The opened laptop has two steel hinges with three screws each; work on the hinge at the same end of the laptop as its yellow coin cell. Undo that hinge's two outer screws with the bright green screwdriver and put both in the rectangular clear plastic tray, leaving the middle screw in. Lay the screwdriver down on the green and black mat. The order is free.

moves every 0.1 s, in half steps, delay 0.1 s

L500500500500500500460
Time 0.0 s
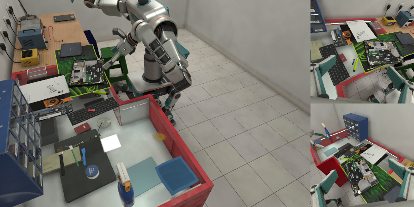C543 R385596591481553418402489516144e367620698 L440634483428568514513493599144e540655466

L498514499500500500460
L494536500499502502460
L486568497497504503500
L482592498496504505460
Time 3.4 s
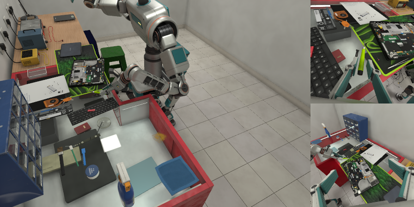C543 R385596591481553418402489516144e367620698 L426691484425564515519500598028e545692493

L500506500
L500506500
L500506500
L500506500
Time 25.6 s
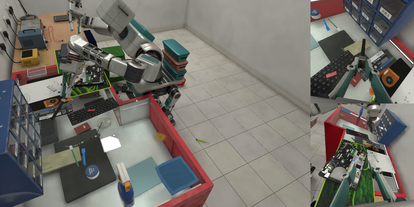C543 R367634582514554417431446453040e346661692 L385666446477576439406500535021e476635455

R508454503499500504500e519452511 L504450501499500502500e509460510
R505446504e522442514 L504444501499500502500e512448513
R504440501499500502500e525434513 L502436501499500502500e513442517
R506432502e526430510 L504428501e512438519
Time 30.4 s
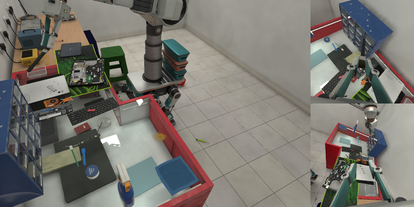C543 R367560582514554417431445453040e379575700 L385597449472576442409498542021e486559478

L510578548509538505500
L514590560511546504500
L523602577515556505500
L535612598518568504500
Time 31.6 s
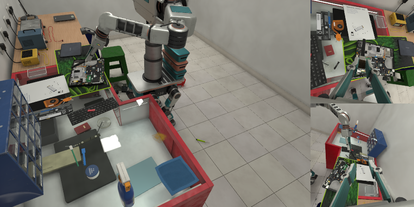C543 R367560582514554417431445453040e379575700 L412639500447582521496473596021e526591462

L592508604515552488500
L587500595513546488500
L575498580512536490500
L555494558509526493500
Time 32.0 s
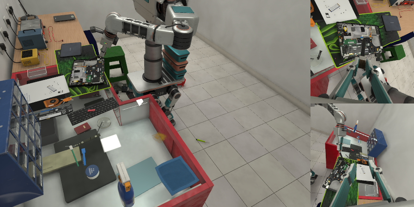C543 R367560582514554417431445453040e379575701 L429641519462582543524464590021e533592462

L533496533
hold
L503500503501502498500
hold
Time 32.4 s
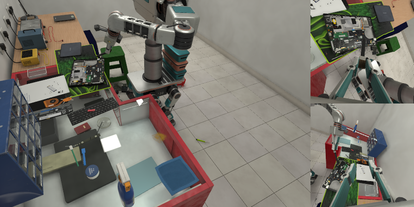C543 R367560582514554417431445453040e379575701 L433640523467582547529461588021e533592462

hold
hold
Le500510500
Le497522501
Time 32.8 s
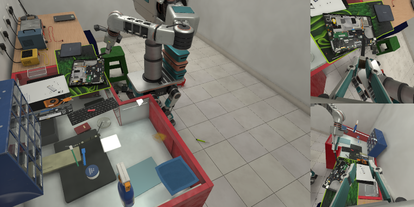C543 R367560582514554417431445453040e379575701 L433640523467582547529461588021e533592462

Le497528501
Le499536502
Le497534503
Le497536503
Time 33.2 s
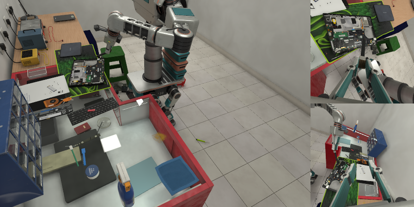C543 R367560582514554417431445453040e379575700 L433640523467582547529461588021e533596463

Le494536504
Le496542505
Le494540506
Le491540507
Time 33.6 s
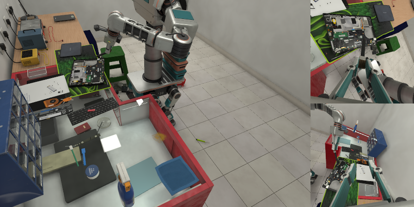C543 R367560582514554417431445453040e379575700 L433640523467582547529461588021e532602463

Le493544508
Le490546509
L502502501e491548512
L512516513506504500500e507542511
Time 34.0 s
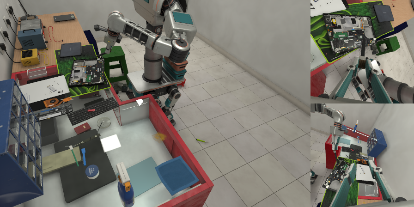C543 R367560582514554417431445453040e379575700 L433640523467582547529461588021e531609465

L523536530515508501500
L541560551525512503500
L551576565532516505500
L563586572538514507500
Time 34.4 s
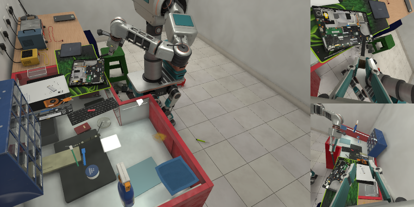C543 R367560582514554417431445453040e379575700 L437647528469577556533454582021e534616467

L567590573540510508500
L573592569538502507500
L577592564536494507500
L580594555530486505500
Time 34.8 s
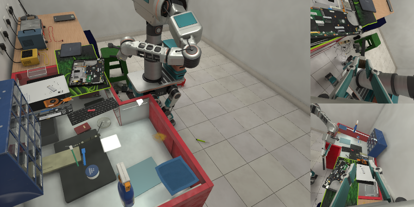C543 R367560582514554417431445453040e379575700 L450664542468559574540437567021e552619471

L584596543525480503500
L591596531513476498500
L595598519506474494500
L600594513498474489500
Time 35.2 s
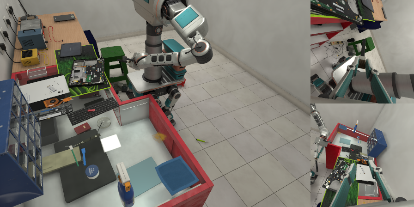C543 R367560582514554417431445453040e379575700 L463678548459550576533430563021e562615473

L604592508493476485500
L610586501488480481500
L613582498486484480500
L614572497484488479500
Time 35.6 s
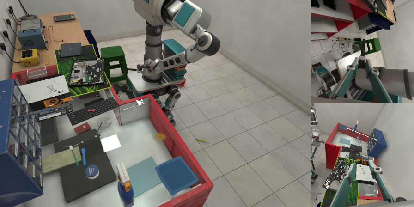C543 R367560582514554417431445453040e379575700 L481694549454557568518431570021e567604472

L613562498485490477500
L606552496485494477500
L595544496486498480500
L587536495487500483500
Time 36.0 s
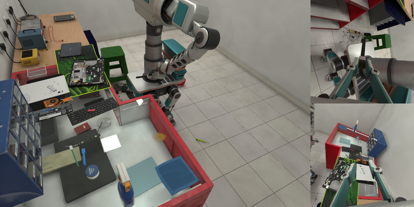C543 R367560582514554417431445453040e379575700 L499705549458568560505436576021e564596470

L587536493485500482500
L599546491482500479500e504494499
L605564487476500479500
L599582478470504478500
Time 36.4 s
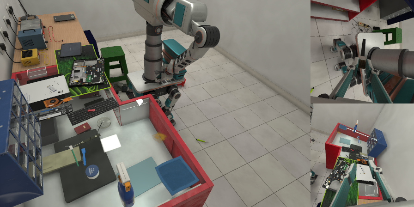C543 R367560582514554417431445453040e379575700 L515712547466577553498443582021e563594469

L587598470464508481500
L577606464460512481500
L571610462458516481500
L572608464459516479500
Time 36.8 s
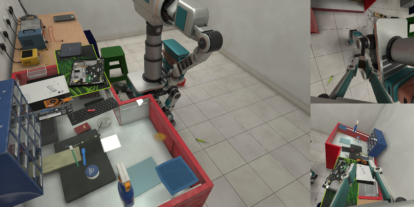C543 R367560582514554417431445453040e379575700 L529729542477590537497461592021e570601473

L580600467461516478500
L589590472463516474500
L598580476466518471500e535566549
L606568483467518467500
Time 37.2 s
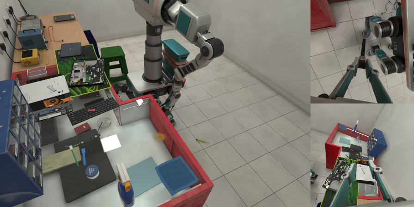C543 R367560582514554417431445453040e379575700 L543746537492598517503483599021e577614481

L613558488471518464500
L620544492473516463500
L627534497478516460500
L631522503481516459500
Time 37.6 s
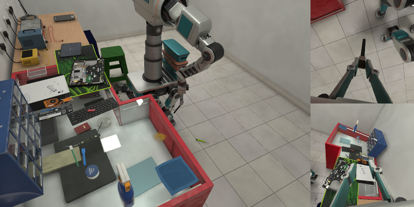C543 R367560582514554417431445453040e379575700 L563756534513599500511499599021e582624489

L633512508483518458500
L633500514486516457500
L632490518490516456500
L629482519493514455500e519524541
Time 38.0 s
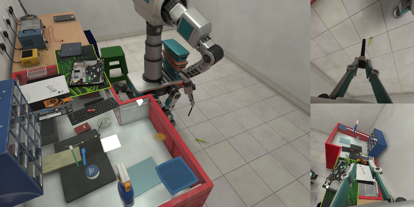C543 R367560582514554417431445453040e379575700 L588757536539591487523504597021e585632497

L619480518494514457500
L598482518496510464500
L567486514498508476500
L538490507498504487500
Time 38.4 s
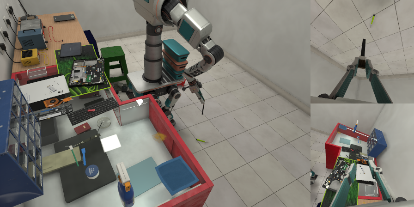C543 R367560582514554417431445453040e379575700 L605755539555581482530501595021e588635502

hold
hold
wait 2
R500502500 L500502500
R500506500e501506498 L500506500e499508497
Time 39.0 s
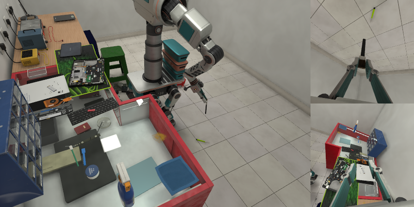C543 R367560582514554417431445453040e379575700 L608754539558579480531501595021e588635504

R500514500e499514497 L500514500e494516494
R498526499e498524499 L500524500e490528492
R498536499e496534499 L502532501e488536491
R498548499501500498500e494546498 L504542501501500498500e488546491
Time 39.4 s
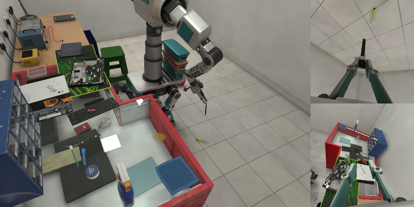C543 R367563581514554417431445453040e378577700 L608757539558579480531501595021e588638503

R498556499e492556499 L504550501e488554493
R496566499e489562500 L502558501e487560495
R496568499e487566500 L504560501e486560497
R498564499e487564500 L504556501501500498500e488556498
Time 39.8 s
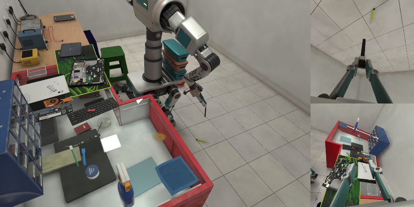C543 R366573581515554417430446453040e377586701 L609765539559579481531500595021e586647502

R499558497501500498500e485558499 L504550501e489550496
R499554497e484556498 L503548503e489548496
R496554499e484556498 L503546503e489548494
R496556499e480560497 L505546504e489548494
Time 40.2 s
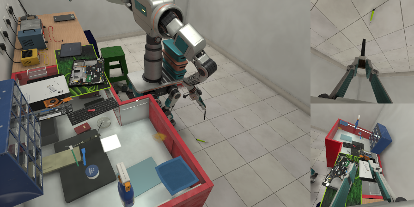C543 R366585581515554417430447453040e374599701 L610775540560578481531500595021e583658502

R496558499e478564496 L506548502e487550495
R496558499501500498500e478564496 L504548501501500498500e487548495
R498554499e478560496 L502546501e486548497
R498552499e476558496 L504546501e486546497
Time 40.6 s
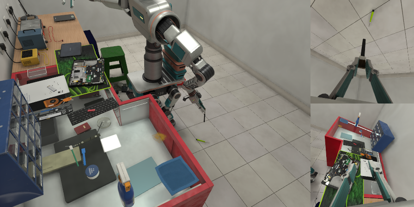C543 R365594581515554417430447453040e371608700 L611783540560578481531499595021e581665501

R498556499e474562497 L504548501e484548496
R496560499501498498500e472566496 L505552504e484550498
R496558499e470566495 L501550503502500501500e484550498
R498556499e470566494 L502550501e484550498
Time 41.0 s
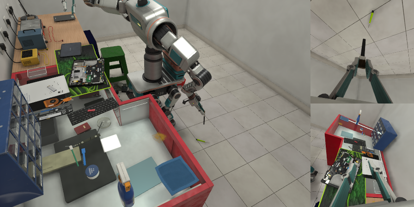C543 R364605581516554418429448452040e366621700 L611792541561577481531499595021e578675501

R500552500e470562494 L503548499e482548498
R500550500e470560494 L502548501500500500500e484548498
R500550500e469562493 L502548501e483550500
R500552500e467564492 L500550500e483552500
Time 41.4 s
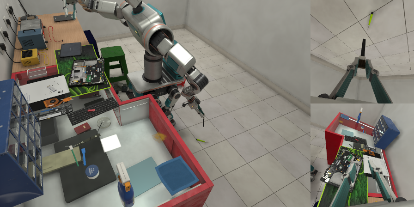C543 R364612581516554418429448452040e362629699 L612799541561577482531498595021e576682500

R501556498e467568490 L500554500e481554500
R502552501e467564490 L497556501e481552500
R504550501500500500500e467564490 L498556499e480554501
R504548501e469564491 L496558499499500502500e480554501
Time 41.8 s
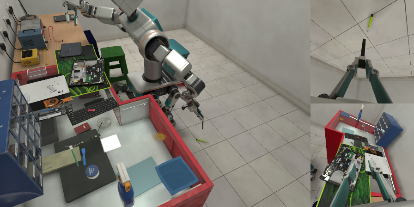C543 R365622581516555418429448452040e357640698 L612809541561577482531498595021e573691501

R504548501e472560490 L494556498e483552500
R504544501499500502500e474558490 L492556497e482550502
R503538503e476552491 L494550498499500502500e487546502
R504536501e476550489 L493550495e485546501
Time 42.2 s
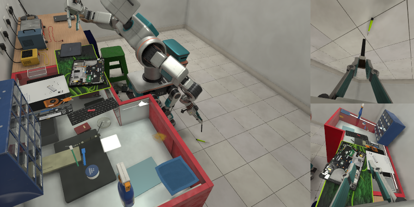C543 R365631581515554418429447452040e351653696 L611819540560578481531499595021e569702501

R506534502499498502500e478546490 L492548497499500504500e487544500
R506528502e479542488 L489546494e488542498
R506518502499500502500e484530492 L491536495e491534497
R506508502497500501500e489518494 L489526494499500502500e492522497
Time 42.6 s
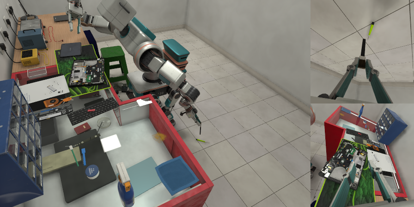C543 R366635581515554417430447452040e348659695 L610826540559578481531500595021e567708501

R506500502 L489516496e494512498
R504498501499500502500 L496508499499500502500
hold
hold
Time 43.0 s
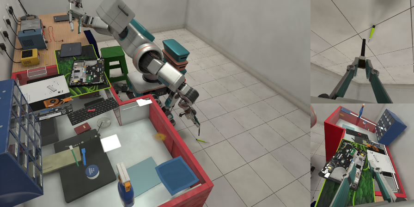C543 R367635582514554417431445453040e346660694 L608829539558579481531501595021e566711501

hold
hold
L522516504
L545536506501500498500
L571560509
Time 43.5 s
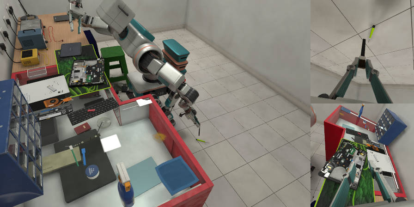C543 R367635581514554417431445453040e347660694 L609830539558579481531501595021e566711501

L588576510501500498500
L598582512501500496500
L594582511
L579568510
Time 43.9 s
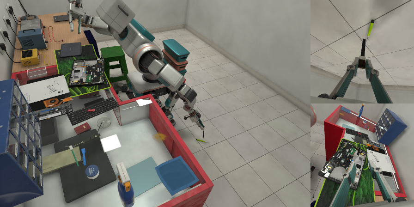C543 R367635581514554417431446453040e346660694 L624844541559578480531500595021e564723516

L559550508501500498500
L535528504
hold
L506502500
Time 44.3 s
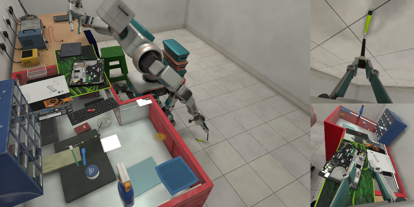C543 R367635581514554417431446453040e346660694 L633852542560578480531500595021e561729525

hold
hold
hold
L500508500
L501518498
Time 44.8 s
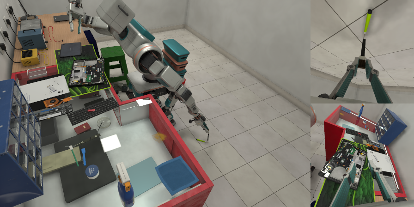C543 R367635581514554417431446453040e346660694 L634852542560578481531500595021e560730526

L499524497
L496524499
L498520499
L498516499
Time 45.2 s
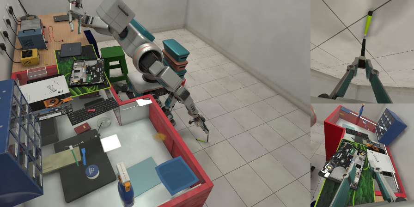C543 R367635581514554417431446453040e346660694 L634856542560578481531500595021e558733530

L501514498
L500510500
L499508502
L495506502
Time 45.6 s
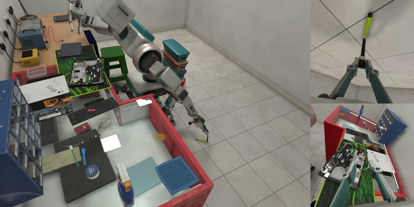C543 R367635581514554417431446453040e346660694 L634858541560578481531500595021e555736534

L492504504
L490502503
L490500503
L488500504
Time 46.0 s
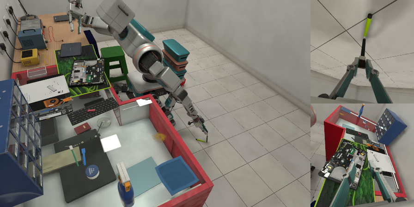C543 R367635581514554417431446453040e346660694 L633859542560578481531500595021e555736534

L485500505
L483500507
L481500506
L481500506
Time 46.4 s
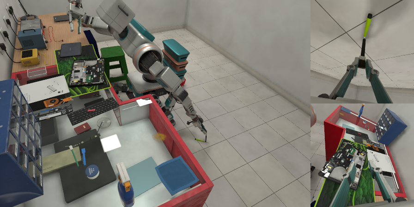C543 R367635581514554417431446453040e346660694 L630859543560578481531500595021e555735532

L478500507
L478500507
L478500507
L481500506
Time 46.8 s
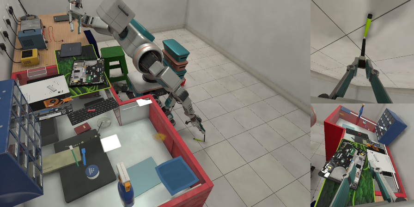C543 R367635581514554417431446453040e346660694 L626859544560578481531500595021e556735530

L481500506
L481500506
L478500507
L480500508
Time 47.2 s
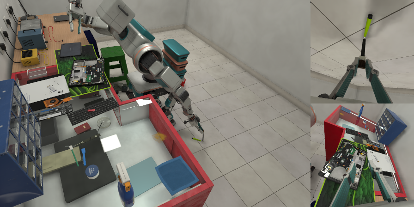C543 R367635581514554417431446453040e346660694 L623859545560577481531500595021e556734528

L485500505
hold
hold
hold
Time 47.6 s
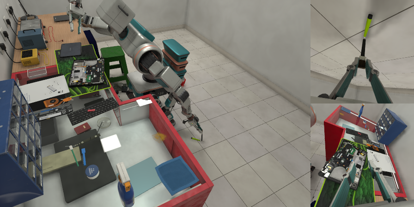C543 R367635581514554417431446453040e346660694 L621859546560578481531500595021e556734527

L503490499
L504478499
L504472501499496502500
L498474506500490506500
L490480511500482511500
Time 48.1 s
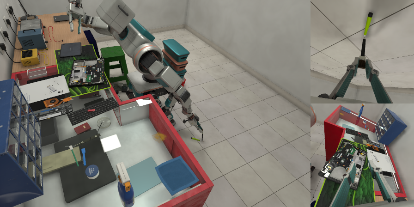C543 R367635581514554417431446453040e346660694 L621856546560578481531500595021e558731525

L484484515501474515500
L478488520501466520500
L477490522501462522500
L477494523500460523500
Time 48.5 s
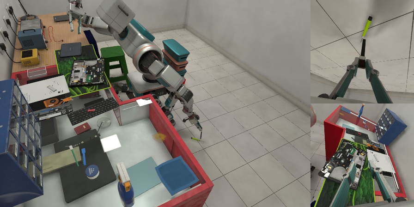C543 R367635581514554417431446453040e346660694 L619853548556582489517502598021e562726519

L477498523500460523500
L475504521500460523500
L478506520501460522500
L481508517501466520500
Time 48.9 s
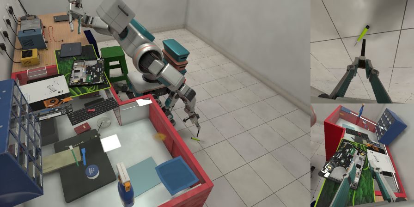C543 R367635581514554417431446453040e346660694 L614853552544590502490502600021e566720515

L486508514501474515500
L491514507500484511500
L494518504500490506500
L497522503
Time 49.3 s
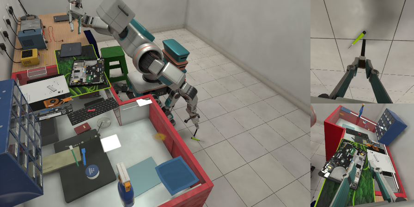C543 R367635581514554417431446453040e346660694 L612854555536593508476500597021e568718517

L498522499
L498516495
L496510488
L496504482
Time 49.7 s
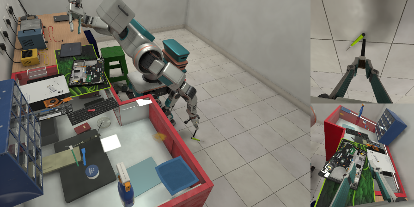C543 R367635581514554417431446453040e346660694 L611858555534593509474500597021e567721519

L494502481
L494500481
L493500483
L494500481
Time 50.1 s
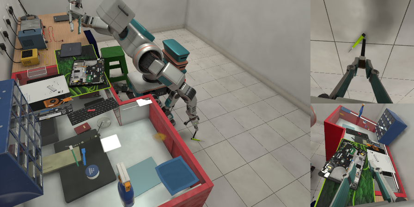C543 R367635581514554417431446453040e346660694 L611858552534593509474500597021e566721517

L494500481
L494500481
L493500483
L492500480
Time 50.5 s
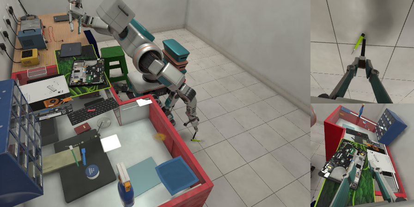C543 R367635581514554417431446453040e346660694 L610858548534593509474500597021e565721514

L495500479
L495500479
L493500483
hold
